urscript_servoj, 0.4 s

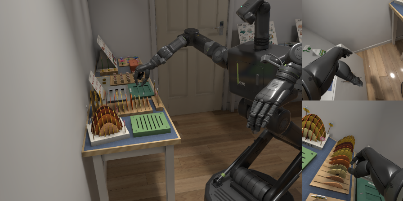R joints 42 104 -36 127 49 -53 74, 452 -464 151, 27 -7 -96, 87 -41 28, 4, tips 15 33 125, 16 60 125, 6 43 75, -10 40 66, -21 39 60. L joints 107 81 -65 134 85 -91 53, 383 300 231, 0 0 -100, -100 0 0, 96, tips 15 12 123, 21 -106 124, 4 -106 125, -13 -107 122, -28 -104 102. Torso joints 192. Base. Camera 1027 755 629, -43 -81 -40, -87 49 -5
servoj([0.7358, 1.8238, -0.6332, 2.2107, 0.8518, -0.9243, 1.2988]) # right
rq_move(245) # right
set_thumb([0.015, 0.033, 0.125]) # right
set_index([0.016, 0.060, 0.125]) # right
set_middle([0.006, 0.043, 0.075]) # right
set_ring([-0.010, 0.040, 0.066]) # right
set_little([-0.021, 0.039, 0.060]) # right
servoj([1.8721, 1.4090, -1.1312, 2.3444, 1.4813, -1.5901, 0.9177]) # left
rq_move(0) # left
set_thumb([0.015, 0.012, 0.123]) # left
set_index([0.021, -0.106, 0.124]) # left
set_middle([0.004, -0.106, 0.125]) # left
set_ring([-0.013, -0.107, 0.122]) # left
set_little([-0.028, -0.104, 0.102]) # left
set_torso([0.192])
set_base([0.000, 0.000, 0.0000])

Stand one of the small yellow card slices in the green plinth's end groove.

servoj([0.6840, 1.7283, -0.6927, 2.2109, 0.6187, -0.9927, 1.4068]) # right
rq_move(244) # right
set_index([0.015, 0.061, 0.125]) # right
set_little([-0.022, 0.039, 0.060]) # right
set_base([0.000, 0.000, 0.0001])
